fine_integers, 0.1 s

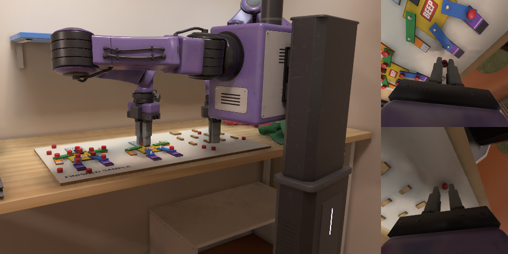R 274 -22 50, -1 0 -100, -86 51 0, 24. L 346 229 67, 0 1 -100, -97 -26 0, 15. Base. Camera -518 833 321, 72 -67 -19, -68 -73 1
27405,-2189,5015,15546,-27250,-45,2369,34571,22874,6705,-24810,19105,124,1498,0,0,0

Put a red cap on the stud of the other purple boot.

27388,-2159,5017,15543,-27251,-55,2318,35057,19807,6549,-24863,19133,-23,0,0,0,1
